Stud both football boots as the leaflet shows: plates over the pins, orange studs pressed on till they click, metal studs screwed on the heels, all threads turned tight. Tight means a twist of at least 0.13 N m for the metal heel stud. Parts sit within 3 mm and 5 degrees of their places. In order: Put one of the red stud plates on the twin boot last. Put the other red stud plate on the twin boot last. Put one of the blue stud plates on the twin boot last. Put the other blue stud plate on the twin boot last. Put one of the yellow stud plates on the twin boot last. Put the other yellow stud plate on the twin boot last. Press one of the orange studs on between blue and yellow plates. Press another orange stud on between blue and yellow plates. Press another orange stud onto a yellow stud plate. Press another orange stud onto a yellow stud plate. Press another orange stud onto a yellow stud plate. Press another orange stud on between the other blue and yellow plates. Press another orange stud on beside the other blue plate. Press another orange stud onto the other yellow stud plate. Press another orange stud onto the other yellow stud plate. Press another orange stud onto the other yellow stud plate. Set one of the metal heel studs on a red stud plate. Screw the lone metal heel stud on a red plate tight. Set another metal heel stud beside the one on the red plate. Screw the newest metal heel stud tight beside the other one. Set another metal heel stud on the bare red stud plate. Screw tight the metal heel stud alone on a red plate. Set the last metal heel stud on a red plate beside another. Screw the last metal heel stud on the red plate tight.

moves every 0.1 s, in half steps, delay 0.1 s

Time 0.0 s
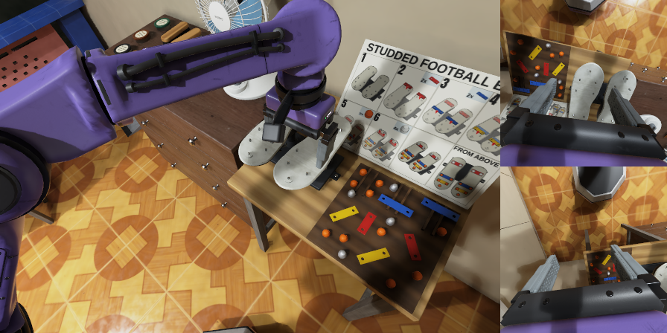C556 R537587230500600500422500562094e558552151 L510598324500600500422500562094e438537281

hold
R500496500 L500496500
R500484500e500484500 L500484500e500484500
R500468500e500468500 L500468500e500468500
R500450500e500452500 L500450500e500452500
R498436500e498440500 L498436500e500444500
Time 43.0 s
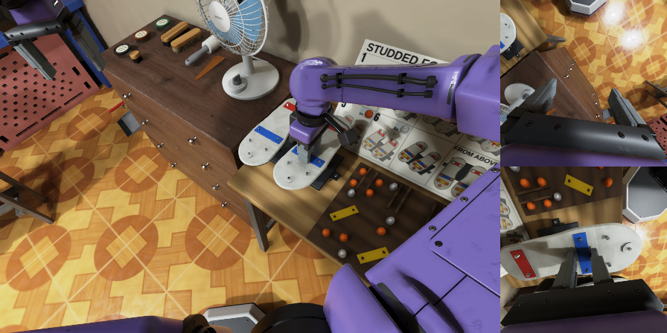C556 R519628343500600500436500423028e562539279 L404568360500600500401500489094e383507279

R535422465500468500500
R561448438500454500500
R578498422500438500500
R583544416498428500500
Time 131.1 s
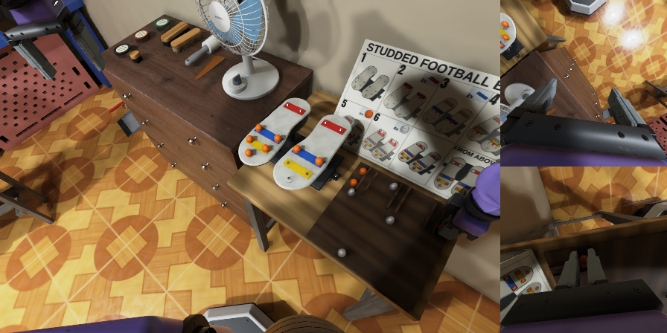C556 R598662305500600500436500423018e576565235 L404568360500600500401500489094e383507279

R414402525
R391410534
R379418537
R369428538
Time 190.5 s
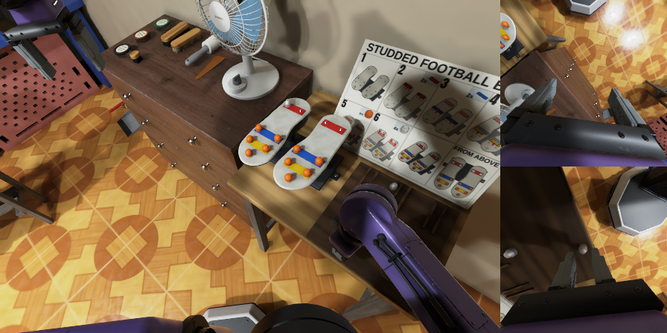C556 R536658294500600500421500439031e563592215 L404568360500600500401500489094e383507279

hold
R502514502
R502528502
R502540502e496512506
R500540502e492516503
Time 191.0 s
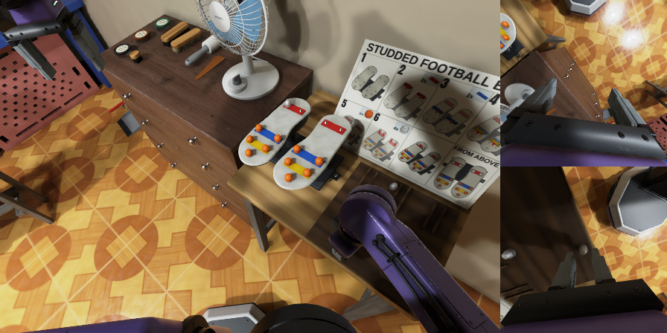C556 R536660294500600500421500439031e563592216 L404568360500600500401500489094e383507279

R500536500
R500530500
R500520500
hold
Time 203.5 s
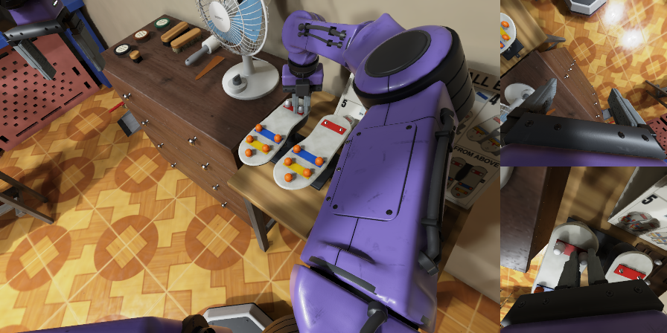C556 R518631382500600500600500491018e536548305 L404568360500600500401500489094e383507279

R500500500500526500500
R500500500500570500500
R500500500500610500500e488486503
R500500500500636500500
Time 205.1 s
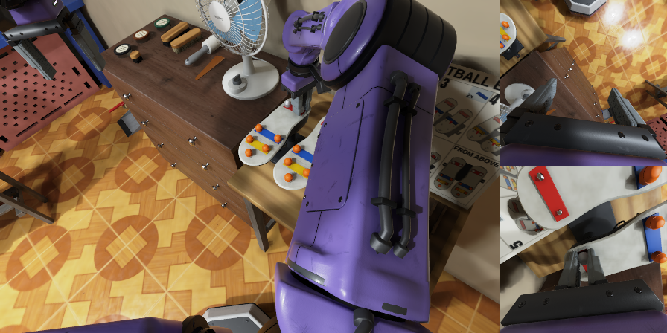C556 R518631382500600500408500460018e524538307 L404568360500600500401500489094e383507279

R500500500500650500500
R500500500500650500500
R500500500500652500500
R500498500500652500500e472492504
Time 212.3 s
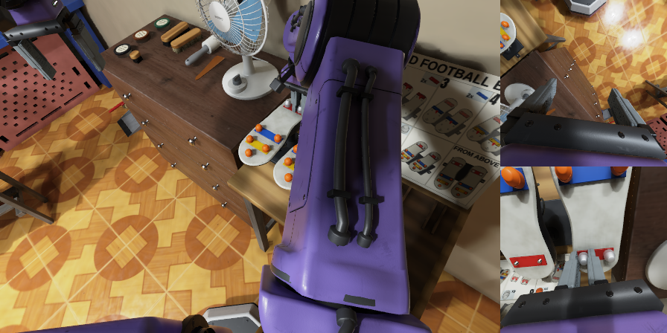C556 R518631382500600500425500566018e519536308 L403568360500600500401500489094e383507279

R500500500500650500500
R500500500500650500500
R500500500500644500500e474498502
R500500500500606500500
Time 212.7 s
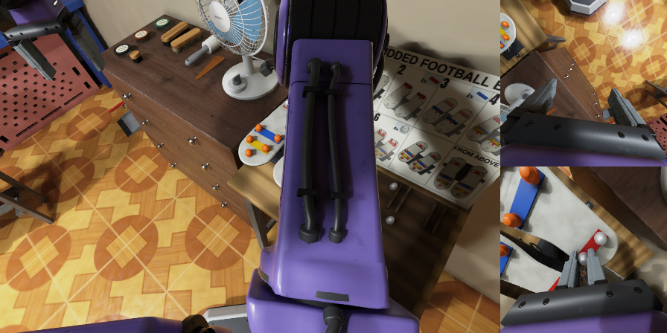C556 R518631382500600500498500600018e513535309 L403568360500600500401500489094e383507279

hold
hold
R500498500500508500500
hold
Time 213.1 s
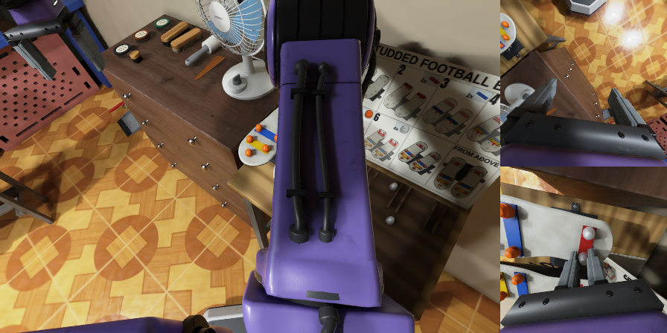C556 R518631382500600500533500594018e511535309 L404568360500600500401500489094e383507279

hold
hold
R500498500500500500510
hold
hold
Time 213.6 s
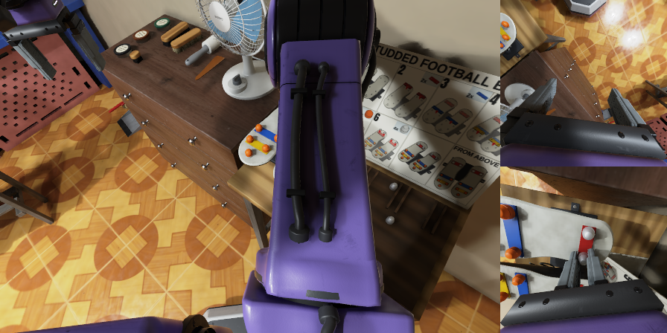C556 R518631382500600500534500594020e511535309 L404568360500600500401500489094e383507279

hold
R500500500500474500500
R500500500500432500500
R500500500500390498500
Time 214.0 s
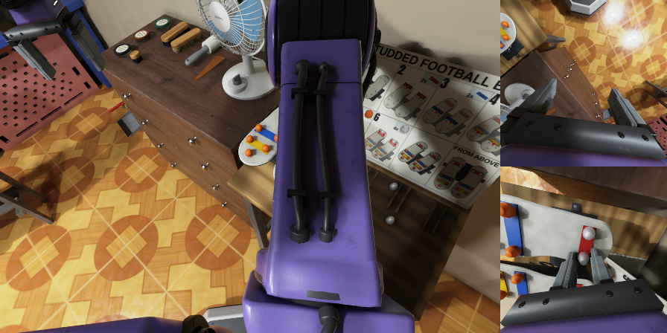C556 R518631382500600500522500597028e512535309 L403568360500600500401500489094e383507279

R502500498500364498500
R500500500500352500500
R500500500500350500500
R500500500500348500500
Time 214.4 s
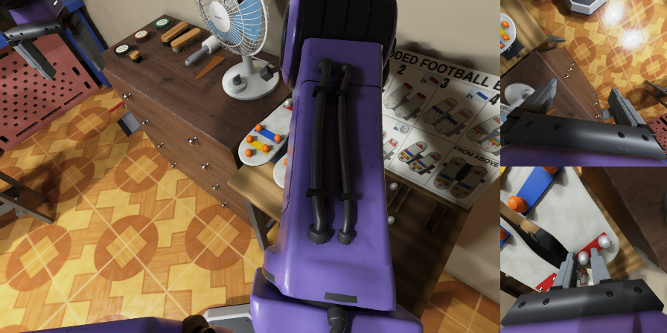C556 R518631382500600500458500591028e515536309 L404568360500600500401500489094e383507279

R500500500500350500500
R500500498500350500500
R500500500500350500500e539514495
R500500500500348500500
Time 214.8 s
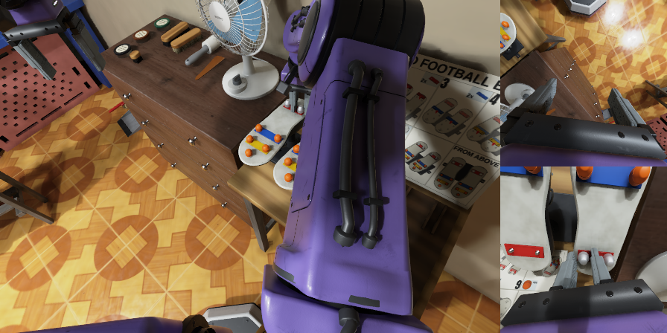C556 R518631382500600500402500521028e521537308 L404568360500600500401500489094e383507279

R500500500500348500500
R500500500500348500500
R500498500500350498500
R500500500500350498500
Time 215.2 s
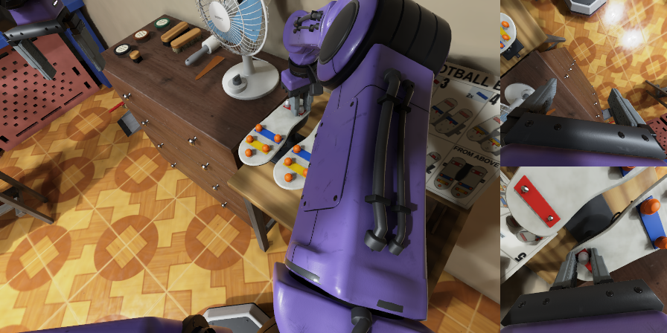C556 R518631382500600500419500442028e526540307 L404568360500600500401500489094e383507279

R500500500500350500500
R500500500500350500500e529522494
R500500500500350500500
R500500498500348500500
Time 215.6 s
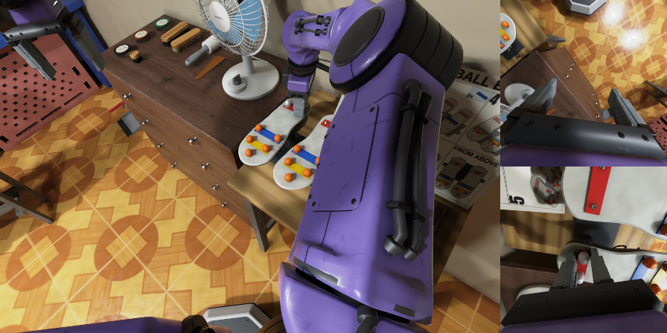C556 R518631382500600500477500403028e529542307 L403568360500600500401500489094e383507279

R500498500502348500500
R500498500500348500500
R500500500500350500500
R500500500500350500500e521524494
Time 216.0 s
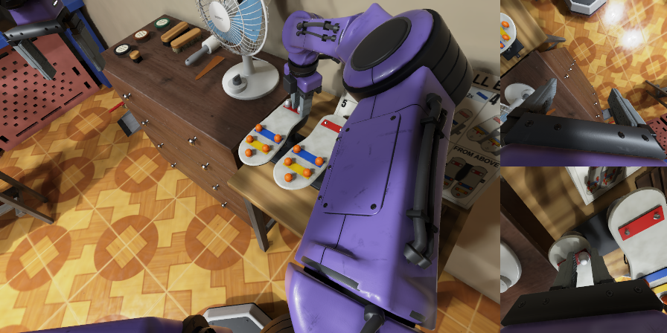C556 R518631382500600500565500424028e533546306 L404568360500600500401500489094e383507279

R500500500500350500500
R500500500502374500500
R502500500502418500500
hold
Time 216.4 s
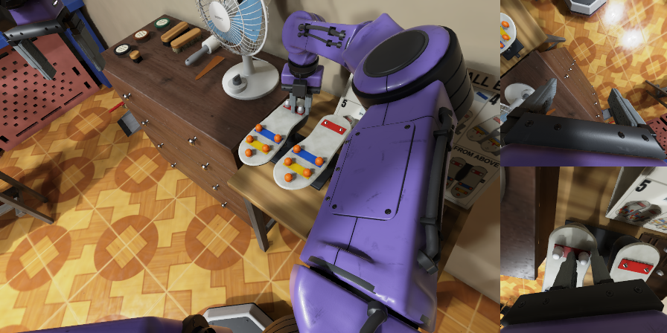C556 R518631383500600500599500484028e536549305 L404568360500600500401500489094e383507279

R500500498500486500500
R500500498500496500472
hold
R500500500
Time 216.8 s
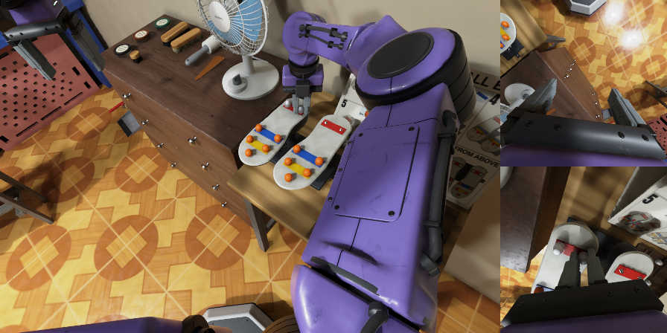C556 R518631382500600500600500491017e536549305 L403568360500600500401500489094e383507279

hold
R500500500500524500500
R500500500500564500500
R500500500500604500500
R500500500500630500500
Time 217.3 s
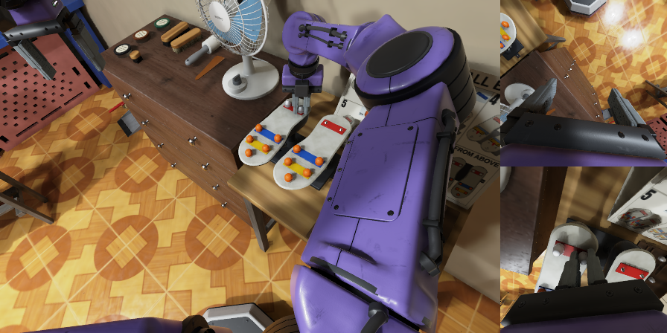C556 R518631382500600500598500480017e536548305 L404568360500600500401500489094e383507279

R500500500500640500500e488484501
R500500500500642500500
R500500500500642500500
R500500500500642502500
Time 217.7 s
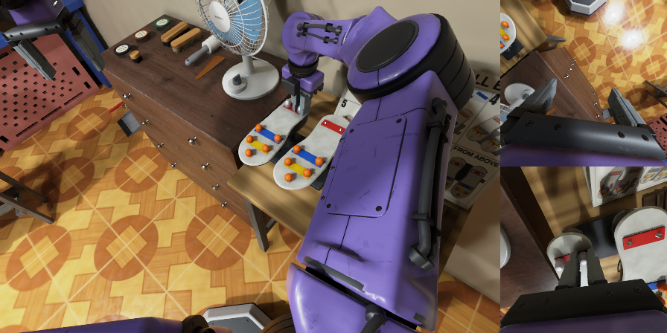C556 R518631382500600500552500415017e533545306 L403568360500600500401500489094e383507279

R500500500500644502500
R500500500500644500500
R500500500500644500500
R500500500500642500500
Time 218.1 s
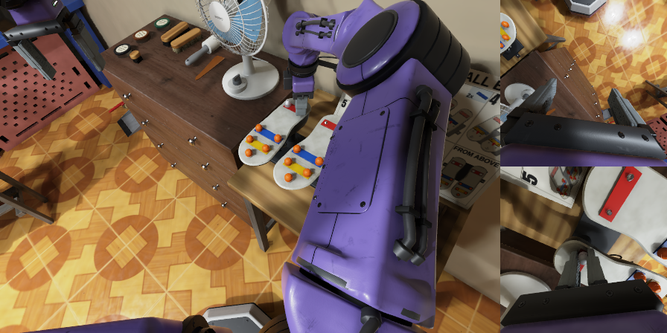C556 R518631382500600500477500403017e529542307 L404568360500600500401500489094e383507279

R500500500500642500500e480486504
R500500500500642500500
R500500500500644502500
R500500500500644502500
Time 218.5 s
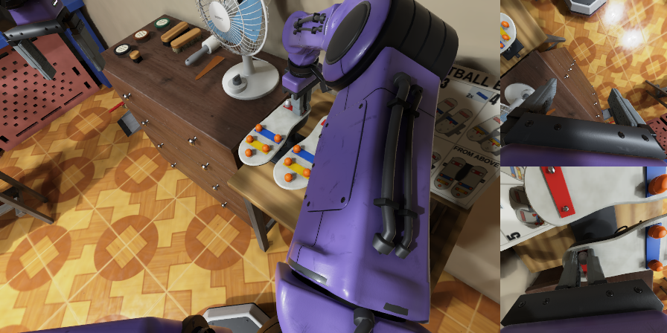C556 R518631382500600500421500439017e527540307 L404568360500600500401500489094e383507279

R500500500500644502500
R500500500500642500500
R500500500500642500500
R500500500500642500500
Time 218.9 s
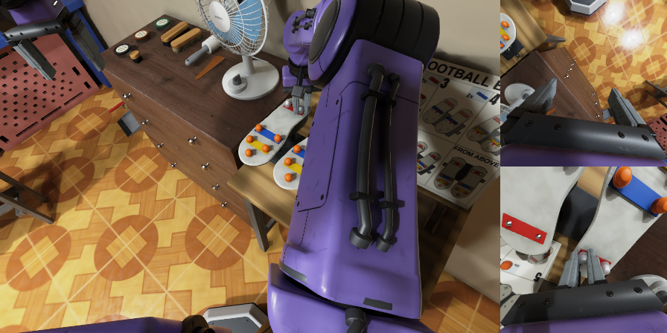C556 R518631382500600500403500523017e521537308 L404568360500600500401500489094e383507279

R500500500500644500500
R500500500500644500500
R500500500500644500500e474496502
R500500500500644500500
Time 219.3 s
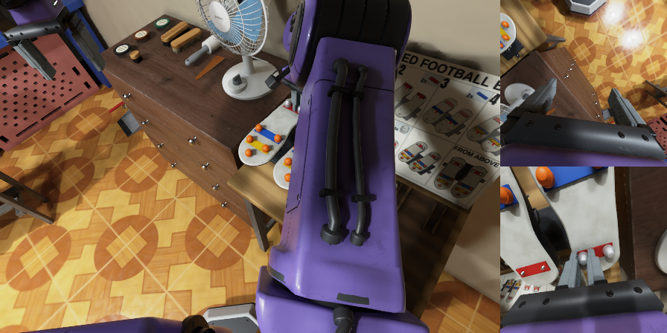C556 R518631382500600500439500579017e517536309 L404568360500600500401500489094e383507279

R500500500500622500500
R500500500500580500500
hold
R500500500502514500500
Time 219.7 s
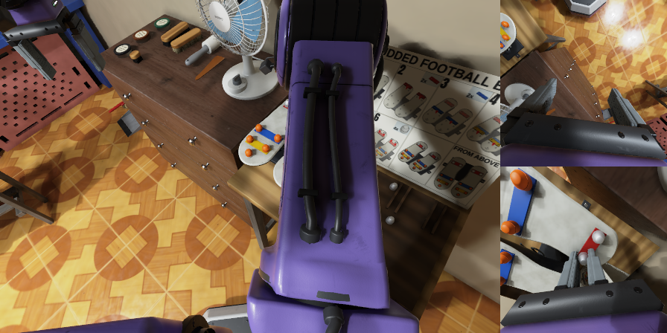C556 R518631382500600500504500600018e513536309 L404568360500600500401500489094e383507279

hold
hold
R500500500500500500500
hold
hold
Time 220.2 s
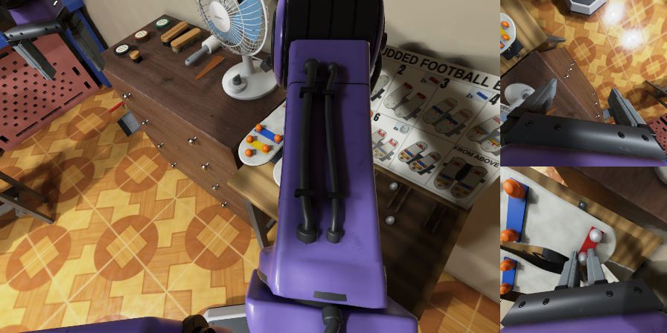C556 R518631382500600500508500600018e513535309 L404568360500600500401500489094e383507279

hold
R500500500500528500500
R500500500500554500500
R500500500500554500500
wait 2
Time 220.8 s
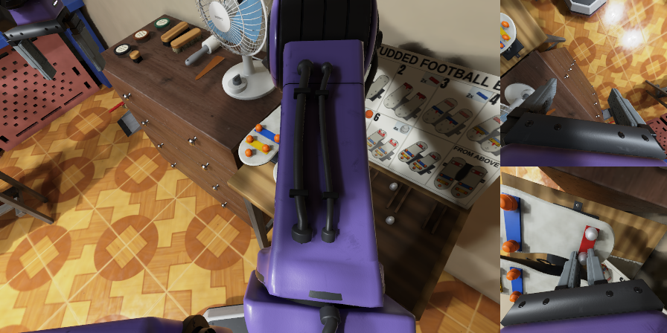C556 R518631382500600500527500596017e511535309 L404568360500600500401500489094e383507279

hold
hold
hold
R500498500500502500511
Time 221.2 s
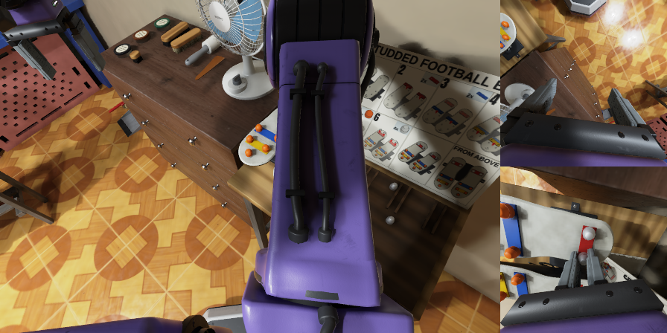C556 R518631382500600500532500595017e511536309 L404568360500600500401500489094e383507279

hold
hold
R500500500
R500490500
R500472500
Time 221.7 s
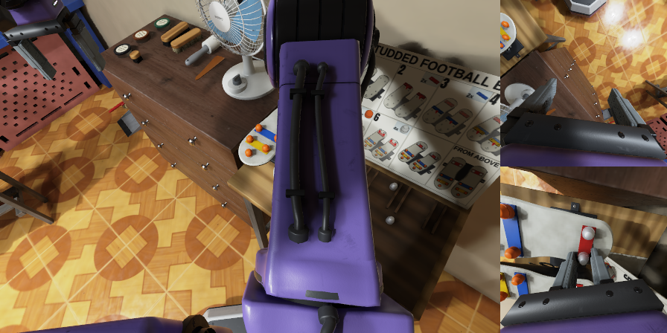C556 R518631382500600500533500594028e511535309 L404568360500600500401500489094e383507279

R504448494500496500500
R511424483500490500500
R529420460500476500503
R554432430500462500500
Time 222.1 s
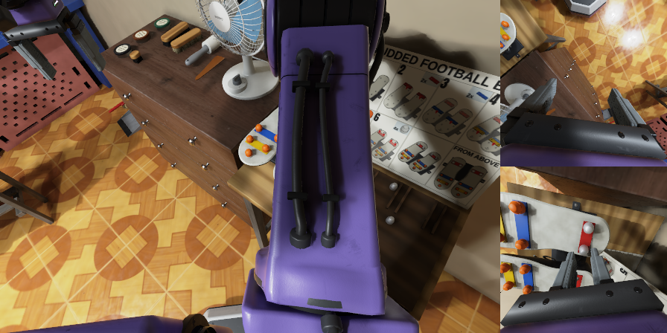C556 R520621381500600500529500596031e512528306 L403568360500600500401500489094e383507279

R574458403500446500500
R587488386498434500500
R590512379498424500500e588442431
R590532379498416500500e596462431
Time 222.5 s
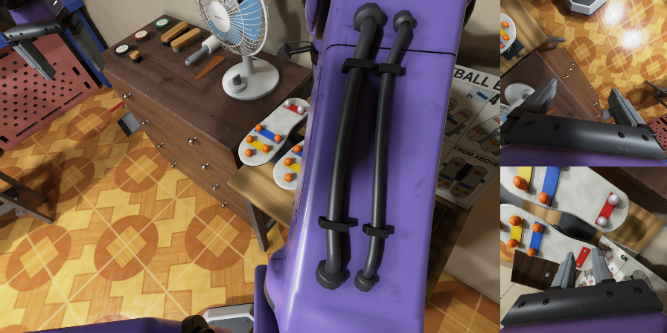C556 R532617365500600501497499600031e522514296 L404568360500600500401500489094e383507279

R585544380498410500500e599478433
R583554382498406500500e599492435
R581560386498406500500e597504437
R581566388498406500500e595516437
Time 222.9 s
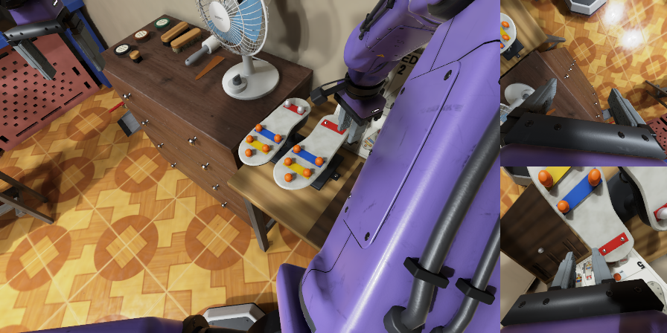C556 R544623348500600500455500589031e534512288 L404568360500600500401500489094e383507279

R579572392498408500500e591526439
R576578394500410500500e587534440
R574584397500416500500e580542446
R570590401500420500500e576550452
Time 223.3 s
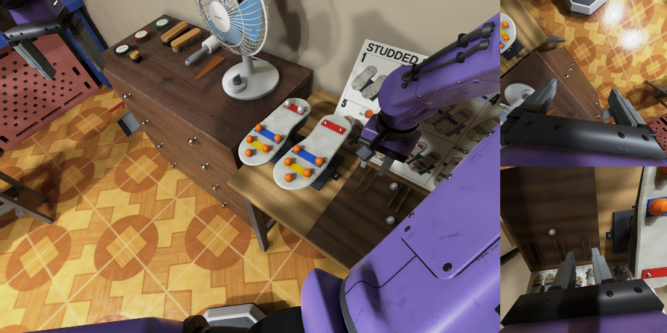C556 R558636329500600500415499552031e552517275 L404568360500600500401500489094e383507279

R561586414498434498500e563552463
R547574433498450498500e546546473
R534570450500464498500
R527576462500472498500
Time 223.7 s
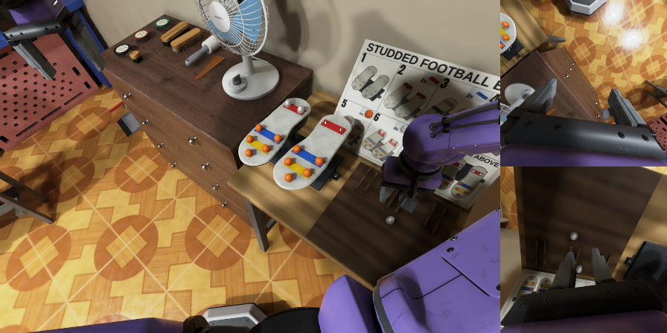C556 R567649318500600500403500522031e561524270 L404568360500600500401500489094e383507279

R520572469500480500500
R513550481500488500500
hold
hold
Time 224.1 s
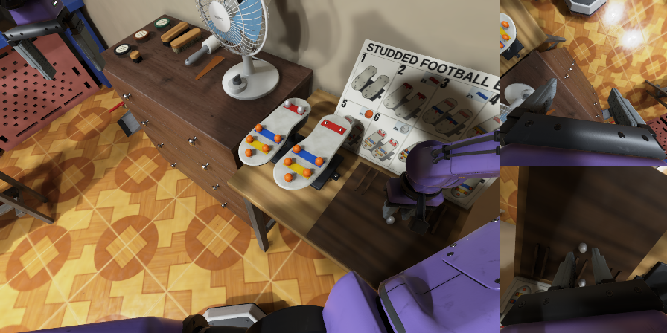C556 R569658314500600500401500514031e564530270 L404568360500600500401500489094e383507279

hold
hold
R500500500
R502502500
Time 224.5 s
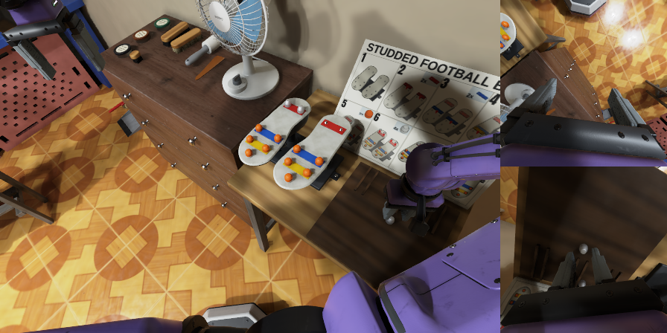C556 R569658314500600500401500514031e564531271 L403568360500600500401500489094e383507279

R502514500
R500526500
R498536500
R498540500
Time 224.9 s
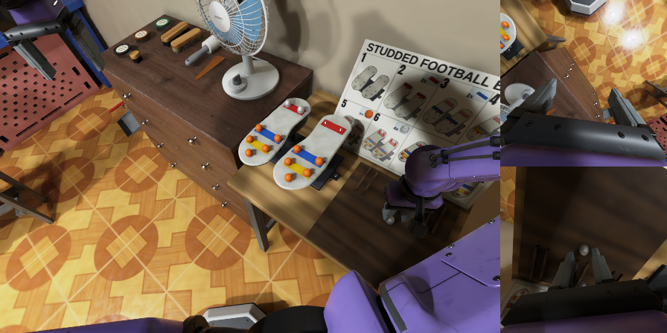C556 R570661314500600500401500514031e565534272 L404568360500600500401500489094e383507279

R500538500
R500530500
R500520498e506518502
Re504510498
